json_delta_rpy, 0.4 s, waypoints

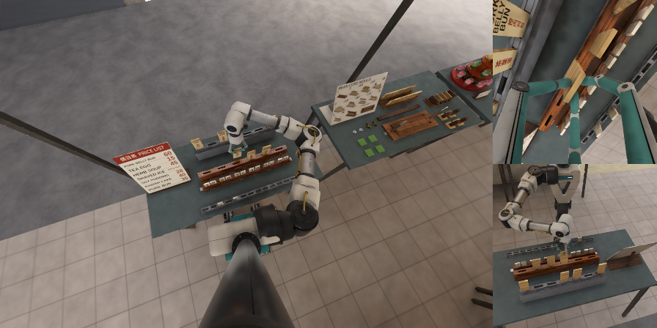R 481 -50 242, 1 0 -100, -99 -14 -1, 16, tips 0 -13 200, 13 8 201, -14 7 200. Base. Camera 33 -18 1159, 35 -7 -93, -20 -98 0

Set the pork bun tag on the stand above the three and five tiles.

{"arm": {"position": {"x": -24.4, "y": 18.7, "z": -27.7}, "rotation": {"roll": 0.1, "pitch": 0.6, "yaw": 0.0}, "grip": 0.01, "thumb": {"thumb_x": 0.0, "thumb_y": 3.1, "thumb_z": -0.9}, "index": {"index_x": -0.6, "index_y": -2.3, "index_z": -0.3}, "middle": {"middle_x": 1.1, "middle_y": -2.7, "middle_z": -0.5}}, "base": {"forward": -0.1, "left": -0.1, "turn_left": 0.0}}
